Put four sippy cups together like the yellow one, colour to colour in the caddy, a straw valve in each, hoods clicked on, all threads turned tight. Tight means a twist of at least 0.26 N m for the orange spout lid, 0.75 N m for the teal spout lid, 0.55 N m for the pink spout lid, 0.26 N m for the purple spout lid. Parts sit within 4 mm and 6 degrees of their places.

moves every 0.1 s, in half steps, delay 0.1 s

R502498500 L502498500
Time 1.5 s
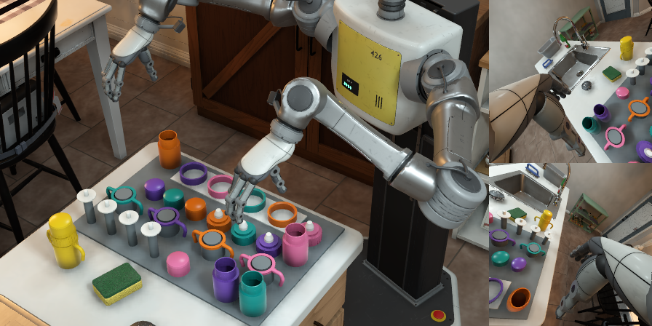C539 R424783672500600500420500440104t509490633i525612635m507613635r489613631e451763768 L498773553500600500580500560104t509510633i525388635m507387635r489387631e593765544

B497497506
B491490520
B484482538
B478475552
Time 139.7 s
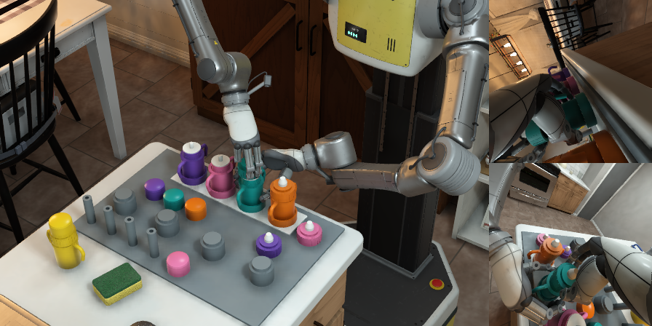C539 R494809625501600500519500402052t513516634i526584636m507584636r489547560e454698700 L495830626431532435569500427069t512491634i525407636m507406635r489406631e601778582

Rt503533492i498484497m500484495r500499502
Rt505549483i497475494m500476492 L502498500
Rt507556477i497471492m499472490
R504502502498500502500t507556476i497470491m499471489r500500499 Lt501497500i500503500m500504500r500504500
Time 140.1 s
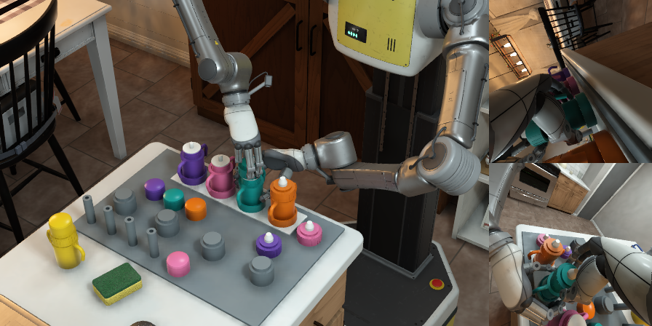C539 R495809625501600500519500402051t513517634i526583636m506583635r489546561e454698700 L495830626431532435569500427069t512491634i525407636m507406635r489406631e601778582

R504504502t506554478i496471492m500472490 Lt501493500i500507500m500507500r500507500
R504506502t505549482i496474493m501475491 Lt502491500i500509500m500510500r500510500
R502508502t504541487i496478495m501478493 Lt502489500i500511500m500510500r500510500
R502510502t502534491i497482496m500482495r500501499 Lt501494500i500511500m500511500r500511500
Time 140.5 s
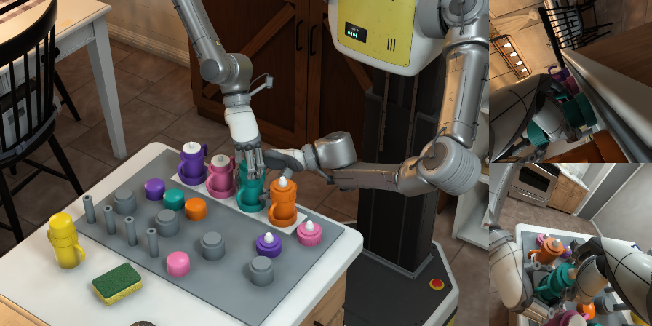C539 R495810625500600499519499402050t513518634i527583636m507583635r489546560e453700700 L495830626431532435569500427056t513486634i525413636m507413635r489413631e601778582

R502510502t501525495i497486498m500487497 Lt500491499i500505499m500502499r500501500
R504510502t501517498i497491499m500491498 Lt503468493i499514497m500506498r500503499
R504510502t500513498i498493499m500493498 Lt506448482i498524493m500511496r500506499
R502510502t501515498 Lt507445479i497529492m500515496r500508499
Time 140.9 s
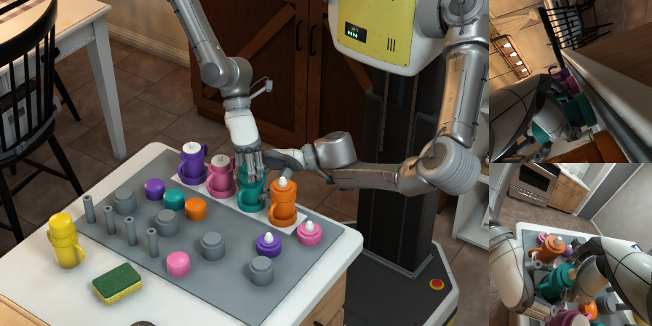C539 R495813625500600499519499402051t513516634i526583636m507583636r489547559e452703700 L495830626431532435569500427052t513485634i525417635m507417635r489416631e601778582

R502510502t502526495i498488498m500488497r500499502 Lt507445477i497533490m499518494
R502508502t504543488i497480496m500480494 Lt507445477m499519494r500508498
Rt507557476i497471492m499472490 Lt507446477
R502498502t507557476 Lt507445477
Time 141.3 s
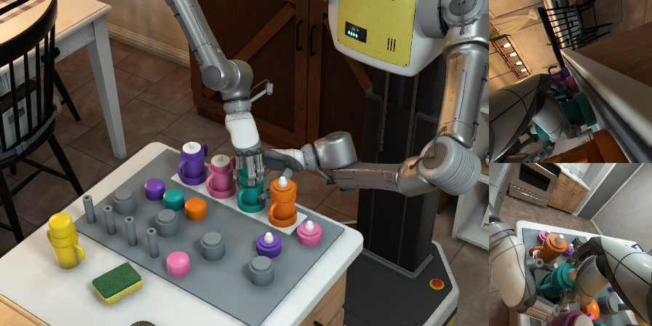C539 R495815625500600499519500402051t513516634i526583636m507583635r489546561e452705700 L495830626431533435569500427050t513482634i525417635m506417635r489417632e601778582

Rt507557476r500500499 Lt507445477
Rt507556476 Lt507445477
Rt507555477i496471492 L502498502t507445477
Rt507555476m501472489 Lt506445477
Rt507555476 Lt506445477
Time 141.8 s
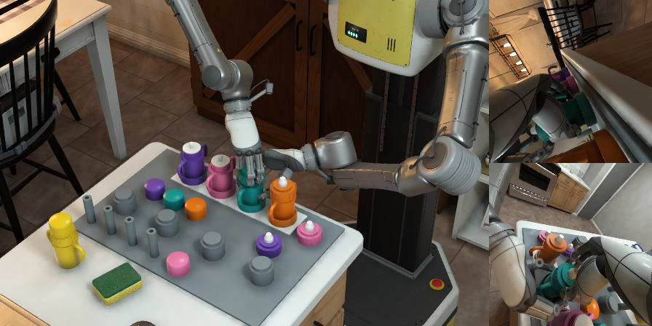C539 R495814625500600500519500402049t513518634i527583636m505583635r489546560e452705700 L495830626431533435569500427050t513482634i525417635m506417635r488417631e601778582

R502500502500508500500t503536490i497482496m500482495 Lt506445477
R502500502500530500500t500507500i499497500m498496500 Lt506445477
R502500502500556500500t500499500i499501500m498500500 Lt506445477
R500502502500582500500m499501500 Lt506445477
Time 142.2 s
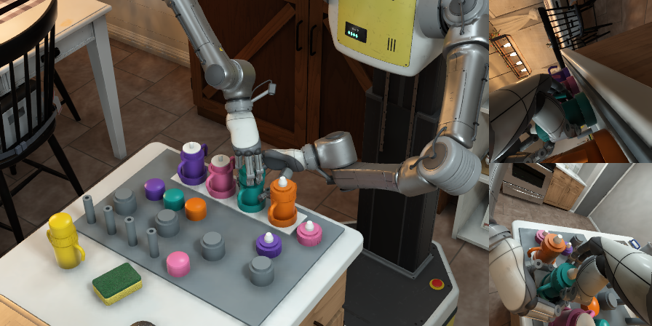C539 R495814625500600500509500400051t513516634i527583636m506583635r489546560e450708701 L496830626431533435569500427050t513482634i525416635m506417635r488417631e601778582

R502500502498600500500i500501500 Lt506445477
R502500500498606502500t501514499i498494499m501495499r500497510 Lt506445477
R504498500500608502500t503533493i497484497m501486496r500498508 Lt506445477
R504498500500608502500t506550483i497475494m500478493r500499504 Lt506445477
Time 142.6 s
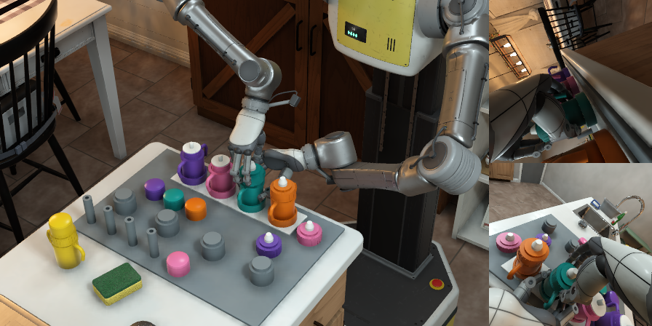C539 R494815625501600500444500417053t513515634i527584636m506584635r489545562e450720695 L496830626431533435569500427050t513482634i525417635m506417635r488417631e601778582

R504498500500608502500t507557476i497470492m500474490r500500497 Lt506445477
R502498502500608502500t507555477i497471492m500475491r500500497 Lt506445477
R502498502500606502500t506551480i496473493m500477492r500501497 Lt506445477
R502498500500606502500t504544486i496478495m499481494r500501497 Lt506445477
